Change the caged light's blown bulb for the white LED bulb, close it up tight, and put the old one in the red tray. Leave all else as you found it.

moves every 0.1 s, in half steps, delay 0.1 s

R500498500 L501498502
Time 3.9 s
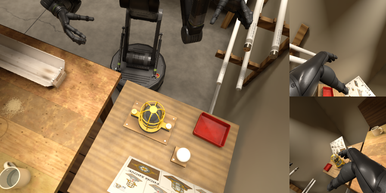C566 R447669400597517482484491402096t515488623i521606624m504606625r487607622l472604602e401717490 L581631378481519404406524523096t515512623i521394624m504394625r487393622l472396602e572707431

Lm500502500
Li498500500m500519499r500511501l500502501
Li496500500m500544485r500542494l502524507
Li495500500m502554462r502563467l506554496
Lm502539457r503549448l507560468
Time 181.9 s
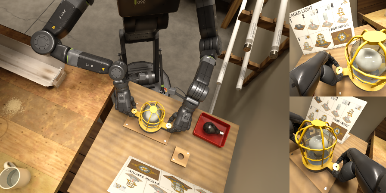C566 R498726327533594496487500401011t516528624i516563625m507545563r490542556l478542551e409669377 L539725310466594504512500599010t515471624i516436626m506455562r490457556l478458551e590696403

R501496506500540500500 L502498499500540500500
R501498506500544500500e538522486 L500498500500544500500
R501498506500544500500 L500498500500544500500
R501498506498540501500 L501498502500540500500
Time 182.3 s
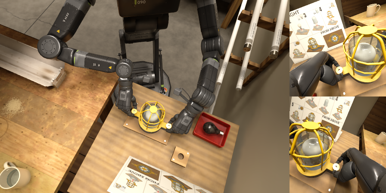C566 R498726327532594487461500408011t515529624i516563625m507545563r490543556l478542551e414673376 L539725309469594513538500592010t516471624i516436626m506455562r490457556l478458551e591692399

R500498504498526501500 L501496502498526501500
R500496504500512500500
Rt503515496 L500498504500502500500
hold
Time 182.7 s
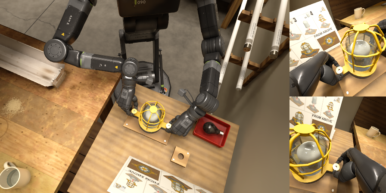C566 R498725328529594482447500415011t515529624i516563625m507545563r490543556l478542551e420676374 L539725309471594517552501585010t516471624i516436626m506455562r490457556l478458551e589688395

hold
Rt501508498i501492498 Lt501493498i501508497
Rt499500500i500499500 Lt501500500i500501500
Rt499499500i500501500 Lt500501500i500499500
R501498502t499498500i500501500 Lt500502500i500499500
Rt500498500i500501500 Lt499502500i500499500
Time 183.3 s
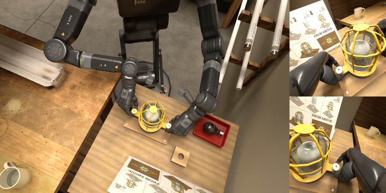C566 R498725328529594482448500415014t515527624i516565626m507545563r490543556l478542551e420676374 L539725310471594517552500585013t516472624i515433626m506455562r490457556l478458551e589688395

Rt500497500i500502500 Lt499503500i500498500
Ri500503500 Lt499503500i500496500m500501504r500500503l500501503
Rm500499502r500499502l500499501 Lt500503500m500501506r500501504
Rt500499500i499502500m500499505r500498503l500498503 Lt500502500i500498499m500500507r500502507l501502506
Rm500500506r500497504l501498506 Lm500500506l500501503
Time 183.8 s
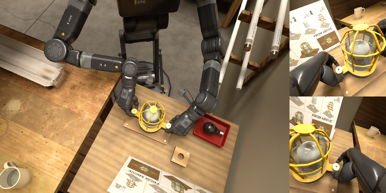C566 R498726328529594482448500415018t515524624i516568626m507545564r490543557l478542551e420676374 L539725310471594517552500586018t515475624i515429626m506456566r490458558l478459553e589688395

R501498502498496501500i499501500m499500506r500499506l500499504 L501496502500496500500i500501500m500500505r500499503
R501498502498488501500i500501500m499500502l500500502 L501496502500488500500m500501503r500500502l500500502
R501496502500482500500m500500502r500500504l500500502 L502498503500482500500m500500502r500500502
R500496500500480500500m500500502 L500500504501480502500r500501502
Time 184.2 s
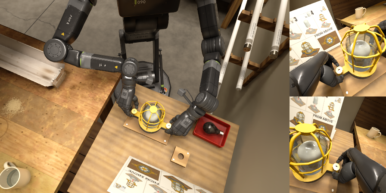C566 R498726328529594483450500413019t515524624i515570626m506544570r490540563l478540556e419676375 L539725309470594517549500587018t515476624i515429626m507457573r490459564l478460556e590689396

R488496496500484500500r500500502 L514498510500484500500l501500501
R463498485m500500502l501500501e462476512 L538498519l501500501
R463498483m500500502 L540498522r500500501
R490496487500500500500 L511500514l500500501
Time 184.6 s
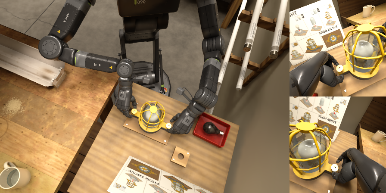C566 R495725326531594486460500408021t515522624i515570626m506544572r490540566l478540558e414673376 L542725311469594513540500592020t515476624i515427626m507456574r490460566l479460558e593692399

R522496493l500499501 L480500510501500502500i500505499
R532496492t502504500m500500501 L467500511
R534498486t506504500 L463498520i502507499
R533498477t510507500 L463500528i502510499
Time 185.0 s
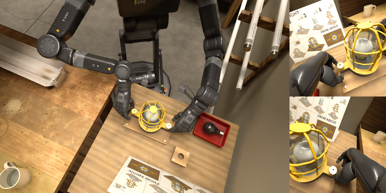C566 R496726325531594487460500408024t508519624i515570626m506544574r490540566l478539559e415672375 L542725312468594513538500592022t515477624i513423626m507456574r490459566l478460559e594693401

R531496497t511511500 L466500507i503514498
R537496541t507514499 L467500462i502514498
R526498564 L477498441
R500500545t498500500 L501496460i499498501
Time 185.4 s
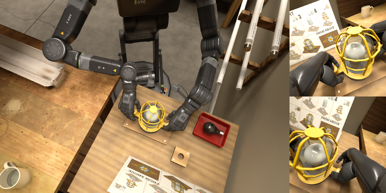C566 R502725325531594487460500408017t518525624i515570626m506544574r490540566l478539560e420674373 L535726312468594514539500592017t515477624i516434624m507456574r490459566l478460559e590693399

R476498518t496496500e475492509 L524498485i499495501
R468500513 L534496491t498497500i499495501
R465500519 L537496487t494496499
R470500528i498492498 L534494479t491493499
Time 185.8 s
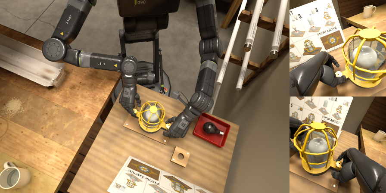C566 R500725330531594486460499408021t516524624i516577626m506544574r490540566l478539560e417674375 L537726306468594514540499592024t522482625i515431625m507456574r490459566l478460559e587689395

R471500506i499489498 L535496499t491488498
R467500459i500489498 L538496542t495487498
R475498438 L528500565t499493499
R504496460i500501500 L500498545t502501501
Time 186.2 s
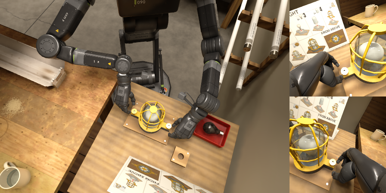C566 R494726330531594486460500408018t515524624i515568625m506544574r490540566l478539560e412673378 L543725307468594514539500592016t512475624i515430625m507456574r490459566l478460559e591690397

R526498489i500503501e523500484 L477496519t503503501
R532498492 L465498512t502503501
R533498484t507503501 L459500518t501502500
R531498478t510506500 L460500527i502509499
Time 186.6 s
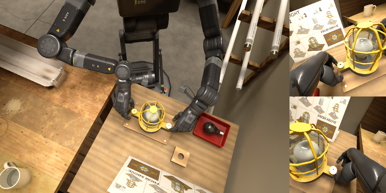C566 R496726325531594487460500408024t507518624i515570625m506544574r490540566l478539560e415672375 L543725312469594513538500592021t514475624i513423626m507456574r490459566l478460559e593693401

R532496499t510511500 L466500507i503512499
R536496543t507513499 L467500462i502513499
R527498563t502508499 L476498439
R500500545t498500500e490502506 L498496459i499499500
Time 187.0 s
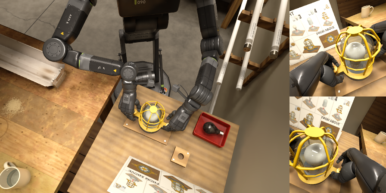C566 R502725325531594487460500408018t518525625i515570625m506544574r490540566l478539560e420674373 L535726312468594514539500592017t515477624i516432625m507456574r490459566l478460559e589693399

R476498518t496497500 L524498485i499496500
R468498513 L535498492
R463500520i499496499 L537498487t495495499
R469500529i499492499 L534496479t492492499
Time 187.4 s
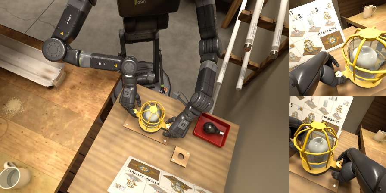C566 R500725330531594486460500408022t516524624i516577626m506544574r490540566l478539560e417674375 L537726306468594514540499592024t521483625i515431625m507456574r490459566l478460559e587689395

R470500505i500489499 L535494499t492488498
R467500459i501488498 L538496542t495486498
R478498438i500495499 L527500563t500494499
R502498458i500501500 L501500547t502501500
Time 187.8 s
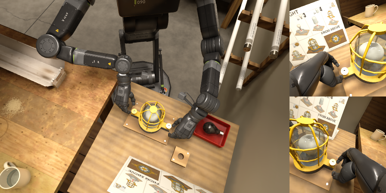C566 R494726330531594486460500408018t515524624i515568625m506544574r490540566l478539560e412673377 L543725307468594514539500592016t512474624i515430625m507456574r490459566l478460559e591690397

R526496489i500503501 L477496519t503504501
R532496492i500503501e529504482 L465498512
R533498484t507503500e531502481 L459500518
R531498478t510506500e532502480 L463500528i502509500
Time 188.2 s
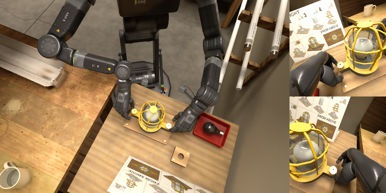C566 R496726325531594487460501408023t507519624i515570625m506544574r490540566l478539560e415673376 L542725312469594513538500592021t515476624i513423626m507456574r490459566l478460559e593693401

R532496499t511511500e531508485 L468500506i502512499
R536496543t507513499e525516494 L467500462i502512499
R527498563t502508500e511516503 L475498440i501508499
R499500543t498500500e491506508 L499498461i500499500
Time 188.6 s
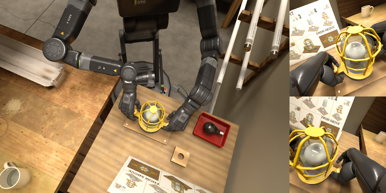C566 R502726325531594487460500408018t519525624i515570626m506544574r490540566l478539560e420674373 L535726312468594514539500592018t515477624i516432625m507456574r490459566l478460559e589693399

R476500518t496497500 L525498487i499496500
R468500513 L535496492
R465500519i498496499 L538496486t494496499
R470500528i498492498 L534496479t492493499
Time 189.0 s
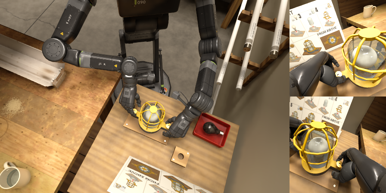C566 R500726330531594486460500408021t516524624i516577626m506544574r490540566l478539560e418674375 L537726307468594514540499592024t521482625i515430625m507456574r490459566l478460559e587690395

R471500506i499489498 L535496499t492489498
R466500460i501489498 L536496543t496487498
R475498438i501495499 L527498563t500494499
R502496458i500501501e507490489 L502500546t502501501e529520531
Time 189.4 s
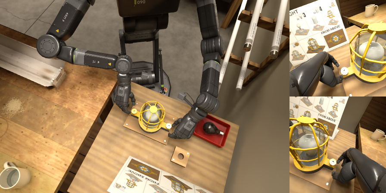C566 R494726330531594486460500408018t515524624i515568624m506544574r490540566l478539560e412673378 L543726307468594514539500592017t513475624i515430625m507456574r490459566l478460559e590690397

R528496488i500503501e524500482 L477498519t502503501
R534496491e529504482 L465498512t502503501
R534498486t507502500e532506483 L459500518i501504500
R531496478t511506500 L463500528i502509500
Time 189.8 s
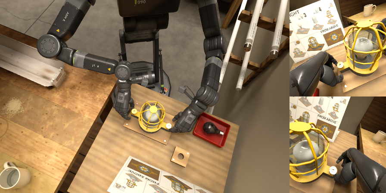C566 R496726324531594487460500408024t507518624i515570625m506544574r490540566l478539560e415672375 L542726312469594513538500592021t514476624i513422625m507456574r490459566l478460559e594693401

R531496500t511511500 L468500506i502513500
R536496543t507513499 L467500462i502513499
R527498566t502508499 L476498439
R500500545t498500500 L501496460i500499500
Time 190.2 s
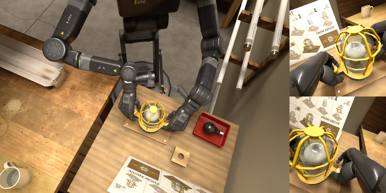C566 R502726325531594487460500408018t518524624i515570625m506544574r490540566l478539560e420674373 L535726312468594514539500592017t515477625i515432626m507456574r490459566l478460559e590693399

R476500518t496497500 L524498485i499496500
R468500513 L535496492
R465500519 L537496487t495495499
R469500529i498492499e469490515 L534496479t492493498i500499500
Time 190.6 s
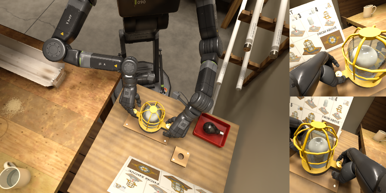C566 R500726330531594486460499408022t516524624i516577626m506544574r490540566l478539560e418675375 L537726307468594514540499592024t521482625i515431625m507456574r490459566l478460559e587689395

R478500525i499489499e478490509 L524496478t492489498
R491500515i501488499 Lt495488498
Ri501493499 Lt499492499
Ri501500500 Lt502500500
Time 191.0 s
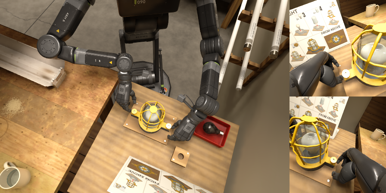C566 R496726334531594486460500408018t515523624i515569625m506544574r490540566l478539560e413674377 L541726303468594514540500592017t512475624i515430625m507456574r490459566l478460559e587687393

Ri500503500 Lt503503501
R498496497i500504501 L505498508t503504501
R485496465 L518496541
R475496433i500503500 L529496569t501502500
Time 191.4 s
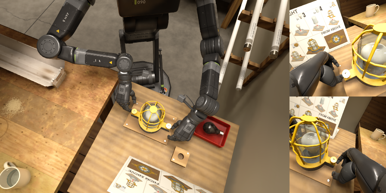C566 R495726334531594486460500408018t515523624i515569625m506544574r490540566l478539560e413673377 L541726303468594514540500592017t514475624i515430625m507456574r490459566l478460559e588687393

R489496444i500501500 L516498560
R516496476500498500500i499500500 L488498531
R532496492i500499500 L470498512500502500500
R533498489 L462498514
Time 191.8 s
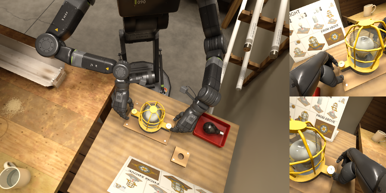C566 R494726325531594487460500408021t511522624i515571626m506544574r490540566l478539560e413672376 L544726312469594513539500592020t515477624i514427625m507456574r490459566l478460559e594693401

R533498482t509504501 L460500523i502506500
R530496484t511509501e531502481 L464500522i503511499
R533496519497502499500t509513500e526508489 L467500485i502514499
R534498559t505512499e520514497 L469500446i501512498
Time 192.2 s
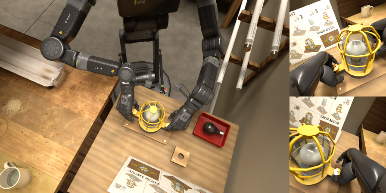C566 R500726322531594487461501408026t515517625i515571626m506544574r490540566l478539560e418673373 L538726315469594513540500592022t515477624i515424626m507456574r490459566l478460559e592694402

R515500559t500503500 L488496446i500502500
R486500530t497498500 L512498474i499497500
R470498512t496496500 L531498490i499496501
R465498515 L538496488t496497500
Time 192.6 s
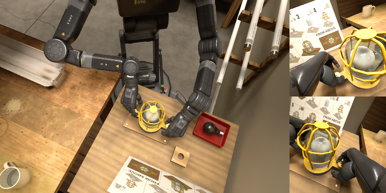C566 R503726330532594486461500408017t518526625i516572626m506544574r490540566l478539560e419675374 L535726307469594514540500592020t518480625i516433625m507456574r490459566l478460559e586690395

R465500524 L536496482t493494499
R472500522i498490499 L533494484t492490499i500499500
R469500484i499488498 L533496519t494488499
R470498444i500490498 L534496559t498491499
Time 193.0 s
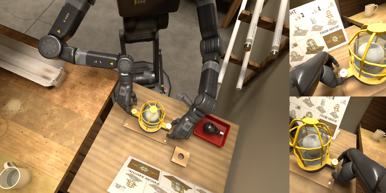C566 R496726333531594486460500408021t515523624i515575626m506544574r490540566l478539560e413674377 L541726305469594514540500592022t514481625i515430626m507456574r490459566l478460559e588688394

R487498445i500498499e499484491 L516500560t501499500
R517496475i500502501 L490498532t503503500
R532496492i500503501 L470498512
R533498489t505502500 L462500514i501503500
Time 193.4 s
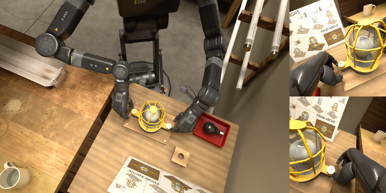C566 R494726325531594487460500408019t511522624i515568625m506544574r490540566l478539560e413671376 L544726312469594513539501592018t514474624i514427626m507456574r490459566l478460559e594693401

R531498481t509504500i500501500 L460500523i502506499
R530498484t510509500 L464500522i502512499
R533496519t508512499 L467500485i502514498
R534498559t504511499e521516496 L467500447i502512498
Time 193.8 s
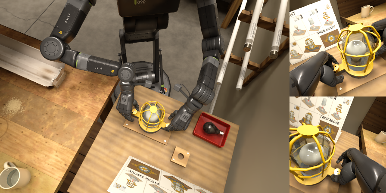C566 R500726322532594487461500408025t516517625i515570625m506544574r490540566l478539560e418673373 L538726315469594513540501592021t515476624i515423626m507456574r490459566l478460559e592694402

R515498562t499503500e502510503 L487496445i501503499
R486498530t497498500e484498508 L512498474i499497501
R470498512 L531498490i499496501
R463500513t498498500 L536498490t496497500i499497501
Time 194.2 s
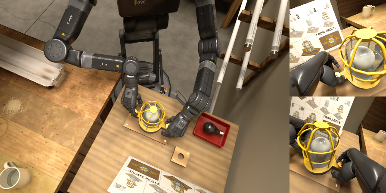C566 R503726330532594486461500408018t517526624i516572626m506544574r490540566l478539560e419675374 L535726307469594514540500592020t519479625i516433624m507456574r490459566l478460559e586690395

R465500524t499499500i499494499 L536496482t493494499
R472500522i499490498 L533494484t491490499
R471500483i500488498 L533496519t493488498
R470500444i500490498 L534498559t497491499
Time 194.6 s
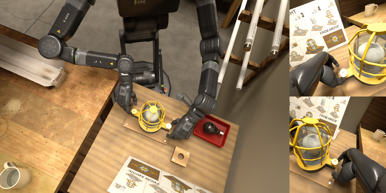C566 R496726333531594486460500408021t515524624i515575626m506544574r490540566l478539560e413674377 L541726305469594514540500592023t514481625i515430625m507456574r490459566l478460559e588688394

R487496445i500498500 L518500559t502499500
R516496476i500502501 L488498531t503503501
R532496492i500503501e528502480 L470498512
R533498489 L462498514
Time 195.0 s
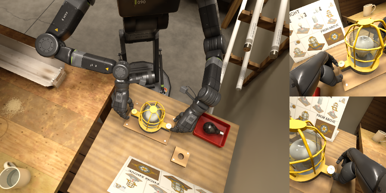C566 R494726325531594487461500408019t511522624i515568625m506544574r490540566l478539560e413672377 L545726312469594513539501592017t514474624i514428626m507456574r490459566l478460559e594693401

R532498480t508504500i500501500 L458500524
R530496484t510509500 L463500523i503511499
R533496519t508512500 L465502486i503514499
R532496560t504511499 L469498446i502512498
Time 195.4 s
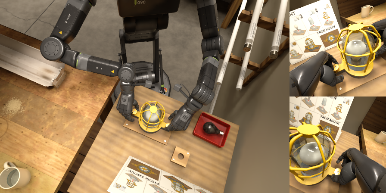C566 R500727322532594487461501408025t515518625i515570625m506544574r490540566l478539560e418673373 L538726315469594513540500592022t515476625i515423626m507456574r490459566l478460559e592695402

R514500560t500502500 L485498446i500505499
R485500528t497498500 L512498474i499498500
R470500512e473488510 L531498490i499496501
R465500515t498498500 L538496488t497496499i499496501
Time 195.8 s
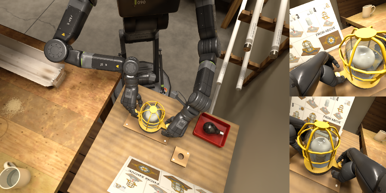C566 R503726330532594486461500408017t517526624i516572626m506544574r490540566l478539560e419675374 L535727307469594514540500592020t518480625i516434624m507456574r490459566l478460559e586690395

R465500524i498494499 L533496482t494494498
R472500522t499499500i499490499 L530496484t493490498
R469500484i500488499 L533496519t495488498i500499500
R468500445i501491499 L534496559t499491499e554528549
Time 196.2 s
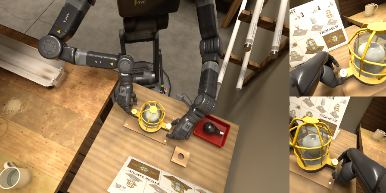C566 R496726333531594486460500408021t515524624i514575626m506544574r490540566l478539560e413673377 L541727304469594514540500592022t514481624i515431625m507456574r490459566l478460559e587688394

R487498445i500498500 L516500560t501499500
R517496475i500502500 L488498531t502503501
R532496492i500503500 L470498512
R533498489t505501500i500502500 L462498514
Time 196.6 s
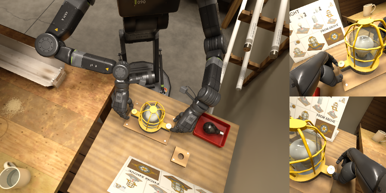C566 R494727325531594487460500408019t510522624i515568625m506544574r490540566l478539560e413672376 L544726312469594513539501592018t514474624i514427626m507456574r490459566l478460559e594693401

R534500483t511501501 L458500524i502506499
R538500486t516504501 L464502522i503512499
R542498519t519509501e531508485 L469502484i502513499
R538498554t512513499 L471500442i501508499
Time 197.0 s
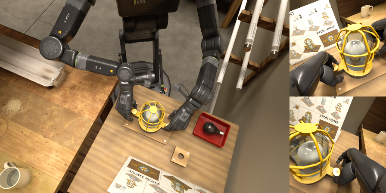C566 R499727323532594488461501408028t511514625i515570625m506544574r490540566l478539560e418673374 L537726315469594513540500592020t515476624i515427625m507456574r490459566l478460559e592694402

R514500557t501504500 L487498445
R484498531t495500500 L512496474i499498500
R469498515t494498500 L530496491i499496501
R465500515t496498500 L536496490i499496501
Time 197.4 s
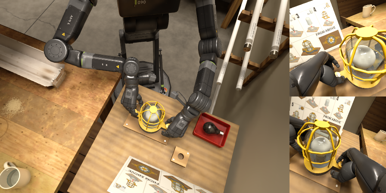C566 R503726330532594486461500408018t519525624i516572626m506544574r490540566l478539560e420675374 L535727307469594514540499592021t518481625i516434625m507456574r490459566l478460559e586690395

R468500524i499494499 L533494482t494493499
R473500529i499490499 L528494478t494490498
R485500521i500489499 L517496482t495488498
Ri501490499 L507496493t499490498
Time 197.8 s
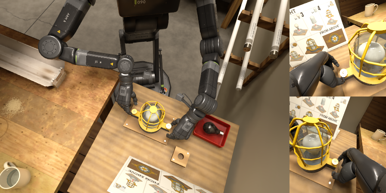C566 R496727333531594486460500408022t515523624i514576626m506544574r490540566l478539560e414674377 L541727304469594514540500592023t514481625i515430626m507456574r490459566l478460559e588688394

Lt501498500
Ri500501500 Lt502503501
Ri500503500
R494496483i500503500 L509498522
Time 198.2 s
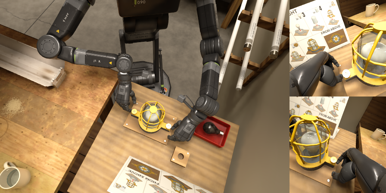C566 R496727334532594486460500408018t515523624i515567625m506544574r490540566l478539560e413674378 L541727303469594514540500592016t514474624i515430626m507456574r490459566l478460559e587687393

R478496445i500503500 L526498557
R479496435e493478493 L523500568
R502496461i500501500 L501498544
R526498489i500499500 L477496519
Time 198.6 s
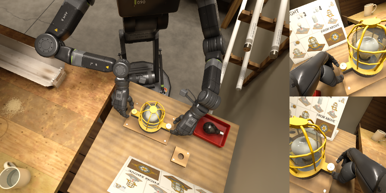C566 R493727326531594486460500408020t515523624i515571625m506544574r490540566l478539560e412672377 L545727311469594513540500592018t515476624i515430626m507456574r490459566l478460559e594692400

R532498492 L465498512
R534498486t507502500 L459498518
R535500481t513504501 L458500526i502508499
R539500499t517508501 L462502507i503513499
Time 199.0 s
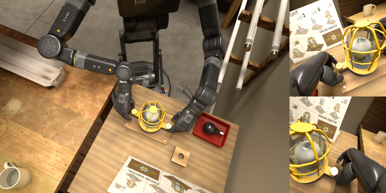C566 R496726324531594487461501408025t503518623i515570625m506544574r490540566l478539560e415672374 L541726313469594512539501592023t515476624i513420626m507456574r490459566l478460559e593694401

R543496539t516514500 L467502462i502513498
R529500562t506510499 L479500440i501507499
R499500543t498501500e493504507 L501498460i500501500
R475498520t495497500 L524496485i499497501
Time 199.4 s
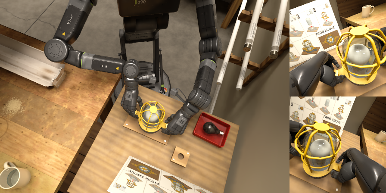C566 R504727329531594487461500408016t521526624i515570625m506544574r490540566l478539560e421675373 L534727308469594514540500592016t515476624i516434625m507456574r490459566l478460559e587691396

R468496513t495497500 L534496491i499496500
R462498519 L537494487i499497500
R465500527i498493499 L536494478t491493498
R473500517501492502500i498489499 L531494490497490499500t489490498
